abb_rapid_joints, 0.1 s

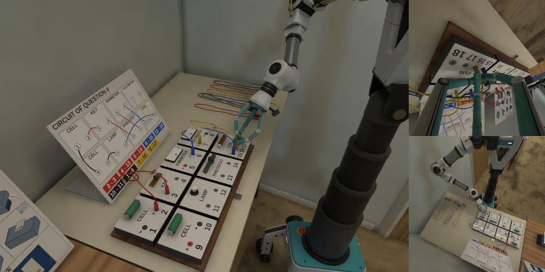R joints 51 59 -115 118 -22 -30 49, 425 -71 76, 49 51 -71, 3 80 60, 12, tips 0 1 197, 12 9 196, 18 -10 178. Torso joints 518. Base. Camera 444 753 711, 9 -79 -60, -99 -12 0
MoveAbsJ [51.4,58.9,-114.8,118.4,-21.7,-29.5,48.5], vmax, fine, tool0;
g_MoveTo 11.9;
Set_thumb [0.0,1.3,196.9];
Set_index [12.2,9.2,196.4];
Set_middle [18.1,-9.7,178.4];
Set_torso [518.1];
Set_base [0.0,0.0,0.0];

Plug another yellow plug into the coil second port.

MoveAbsJ [51.4,58.1,-115.6,116.9,-22.5,-29.1,50.0], vmax, fine, tool0;
g_MoveTo 10.1;
Set_thumb [0.0,-12.7,202.9];
Set_index [2.1,1.1,191.9];
Set_middle [17.9,-10.4,178.4];
Set_torso [517.1];
Set_base [0.1,0.0,0.0];
